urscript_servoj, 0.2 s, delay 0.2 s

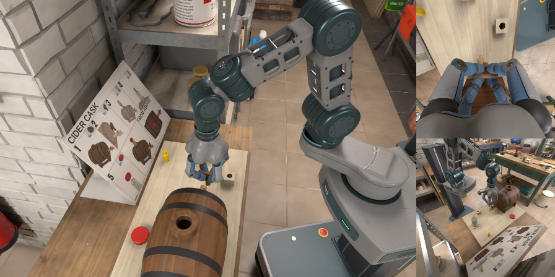R joints 48 -51 11 115 0 55 -106, 507 -103 154, -1 0 -100, -33 94 0, 15, tips 0 -17 156, 17 0 156, 0 17 156, -17 0 156. Torso joints 590. Base. Camera 598 399 812, -13 -69 -71, -98 19 -1
servoj([0.8379, -0.8978, 0.1871, 2.0020, -0.0002, 0.9581, -1.8468])
rq_move(231)
set_thumb([0.000, -0.017, 0.156])
set_index([0.017, 0.000, 0.156])
set_middle([0.000, 0.017, 0.156])
set_ring([-0.017, 0.000, 0.156])
set_torso([0.590])
set_base([0.000, 0.000, 0.0000])

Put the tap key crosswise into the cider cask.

servoj([0.7970, -0.8831, 0.2422, 1.9359, -0.0047, 0.9615, -1.8871])
rq_move(254)
set_thumb([0.000, -0.001, 0.147])
set_index([-0.008, 0.000, 0.140])
set_middle([0.000, -0.008, 0.140])
set_ring([0.008, 0.000, 0.140])
set_base([0.000, 0.000, 0.0001])
